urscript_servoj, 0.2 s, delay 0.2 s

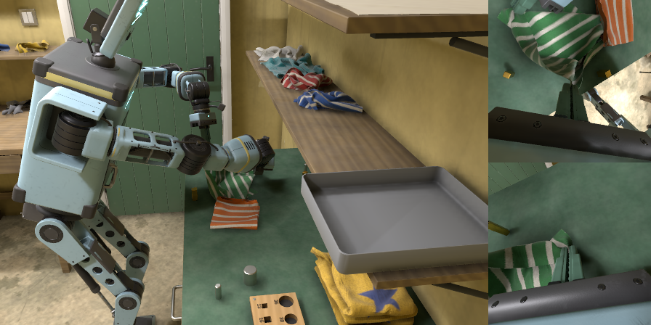R joints 87 -11 -76 28 -80 56 -61, 586 145 818, -2 65 -76, 99 -7 -8, 2. L joints 91 57 -76 130 -99 70 36, 392 148 947, 11 -41 -91, -59 -76 27, 2. Torso joints 448. Base. Camera 393 -1240 1600, 9 88 -47, 99 -10 0
servoj([1.5172, -0.1983, -1.3268, 0.4886, -1.3942, 0.9792, -1.0596]) # right
rq_move(250) # right
servoj([1.5841, 0.9922, -1.3287, 2.2736, -1.7324, 1.2140, 0.6356]) # left
rq_move(251) # left
set_torso([0.448])
set_base([0.000, 0.000, 0.0000])

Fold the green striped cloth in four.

servoj([1.5227, -0.1500, -1.3576, 0.6034, -1.4283, 0.9485, -0.9499]) # right
rq_move(255) # right
servoj([1.5839, 0.9918, -1.3289, 2.2735, -1.7327, 1.2141, 0.6374]) # left
rq_move(254) # left
